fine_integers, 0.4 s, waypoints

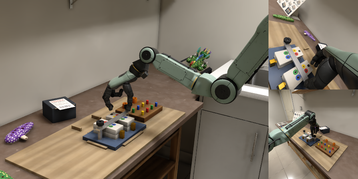R 633 277 906, -1 0 -100, 70 71 -1, 57, tips 22 12 149, 30 87 150, 8 88 149, -13 48 79. Base. Camera -459 1140 1477, 71 -62 -33, -64 -76 5
63275,27725,90575,-11961,-29010,71,5698,2176,1159,14936,3033,8748,14983,780,8786,14949,-1331,4832,7945,0,0,0

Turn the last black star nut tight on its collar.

65470,26168,90506,-8385,-30249,29,4080,2245,2805,14833,3031,8809,14982,769,8823,14949,-1331,4831,7955,10,0,13
